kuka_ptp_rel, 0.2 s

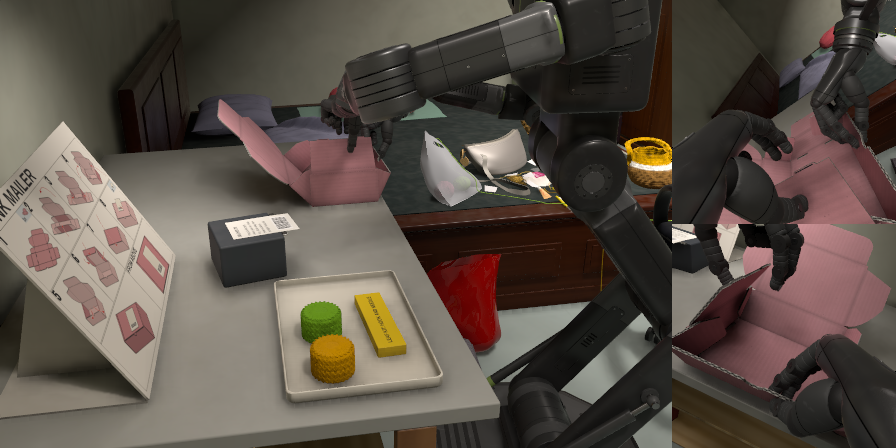R joints -20 28 18 119 65 -62 -13, 339 -284 847, 8 41 -91, 96 22 18, 0, tips 15 39 123, 23 51 125, 7 52 123, -10 43 55, -22 42 50. L joints 77 13 -100 96 48 -22 31, 397 -185 932, 10 -36 -93, -25 89 -38, 47, tips 16 -16 125, 24 -78 126, 6 -78 125, -10 -40 66, -22 -39 60. Torso joints 341. Base. Camera 354 1215 1333, 5 -92 -40, -100 -4 -3

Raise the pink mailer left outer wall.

R: PTP_REL {A1 0.05, A2 0.14, A3 0.14, A4 0.32, A5 0.02, A6 -0.21, A7 0.35}
L: PTP_REL {A1 3.45, A2 -6.51, A3 -5.84, A4 -7.13, A5 7.42, A6 1.64, A7 -1.71}
L: GRIP(44.7)
SET_torso({t1 -2.2})
